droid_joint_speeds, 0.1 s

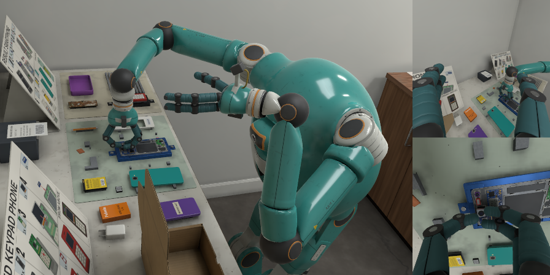R joints 88 78 -71 106 -88 81 63, 483 -290 25, 0 1 -100, -97 26 0, 5, tips 0 -13 130, 12 12 131, -12 7 130. L joints 71 29 9 136 -121 87 -71, 460 61 402, 63 -78 -7, -78 -63 1, 126, tips 0 75 145, 12 -74 147, -12 -74 147. Torso joints 435. Base. Camera 876 842 846, -44 -72 -54, -88 47 10

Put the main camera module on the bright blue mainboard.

[-0.05, -0.03, -0.02, -0.03, -0.05, -0.05, 0.00, 1.00, 0.000, 0.000, 0.000, 0.000, 0.000, 0.000, 0.000, 0.000, 0.000, 0.00, 0.00, 0.00, -0.01, 0.00, 0.00, -0.01, 0.00, 0.000, 0.000, 0.000, 0.000, 0.000, 0.000, 0.000, 0.000, 0.000, 0.000, 0.000, 0.000, 0.00]
